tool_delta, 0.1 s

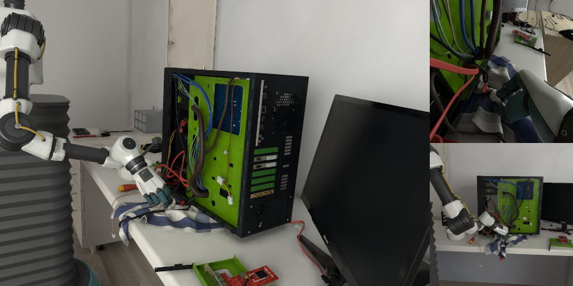R -128 423 981, 41 87 26, 53 1 -85, 1, tips 16 31 124, 23 47 125, 5 47 124, -10 43 56, -22 41 52. Camera 1188, 1 21 98, 100 -6 0

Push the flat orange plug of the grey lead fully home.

R500500500500500500530t499490500i502524501m501526501r500498507l501498507
